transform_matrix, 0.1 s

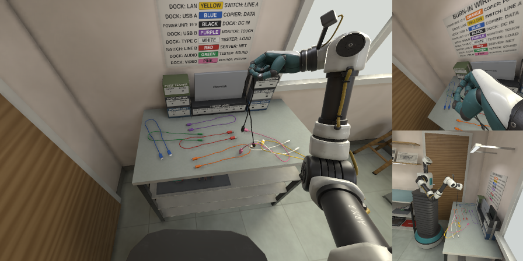R 546 -165 1258, -24 81 -54, 96 29 1, 0, tips 18 39 107, 19 50 108, 7 45 63, -10 43 56, -22 42 51. Base. Head 1 46. Camera 79 -3 1499, 68 2 -73, 2 -100 0
matrix: -0.163 0.956 -0.242 0.546 0.512 0.292 0.808 -0.165 0.844 0.007 -0.537 1.258; gripper: 0.000; thumb: 0.018 0.039 0.107; index: 0.019 0.050 0.108; middle: 0.007 0.045 0.063; ring: -0.010 0.043 0.056; little: -0.022 0.042 0.051
base: 0.000 0.000 0.000
head: 0.022 0.805

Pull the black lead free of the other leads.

matrix: -0.201 0.931 -0.305 0.513 0.504 0.365 0.783 -0.155 0.840 0.004 -0.543 1.245; thumb: 0.021 0.061 0.091; index: 0.024 0.031 0.092; little: -0.021 0.042 0.051
head: 0.022 0.803
